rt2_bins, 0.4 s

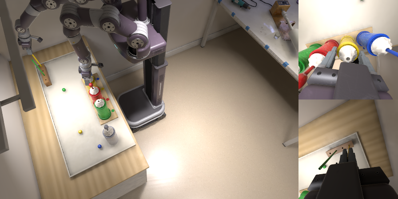R 657 -336 1021, 25 -6 -97, -23 -97 0, 7. L 373 43 996, 15 -7 -99, -42 -91 0, 71. Base. Camera 362 883 2101, -22 -42 -88, -89 46 0

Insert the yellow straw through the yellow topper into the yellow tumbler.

0 119 130 181 127 124 128 243 140 140 167 129 129 141 63 128 128 128
